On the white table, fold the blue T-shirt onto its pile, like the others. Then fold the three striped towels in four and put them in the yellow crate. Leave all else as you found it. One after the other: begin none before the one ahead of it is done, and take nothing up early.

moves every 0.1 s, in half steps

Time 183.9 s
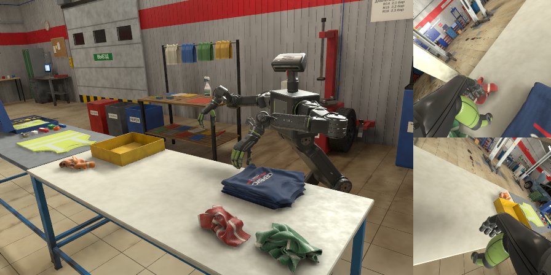C516 R497616717500600500403500475050t515514624i521579625m504580625r487580622l472582609e544595792 L535624568497600499590503544045t515483625i521423625m504423625r488422621l473421609e631583555

L525516421497484503500
L523516420498486504500
L523516420498486504500
L523516422497484503500
L523516422497484503500
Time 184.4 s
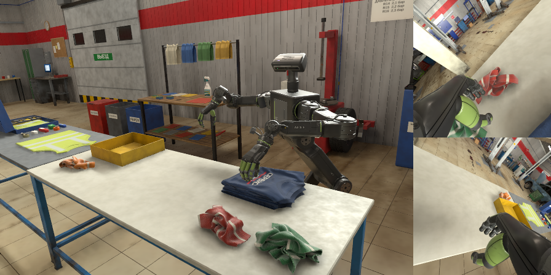C516 R497616717500600500403500475050t515514624i521579625m504580625r487580622l472582609e544595792 L541630545495600496582506556045t515483625i521423625m504423625r488422621l473421609e640585556

L523516420497486503500
L523514420497486503500
L520516422497486503500
L501526436498486501500
L480538449500488500500
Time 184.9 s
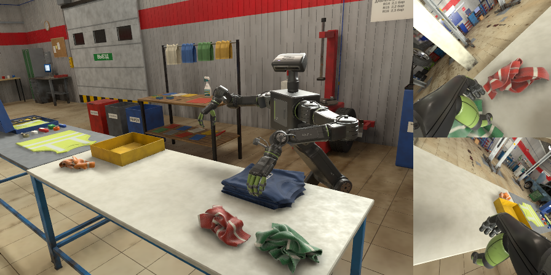C516 R497616717500600500403500475050t515514624i521579625m504580625r487580622l472582609e544595792 L544636525494600495574508567045t515483625i521423625m504423625r488422621l473421609e642586556

Re499500498 L468542456498488501500e451498495
L469544458498488501500
L469540458498488501500
L471542457500488500500
L471540457498490501500
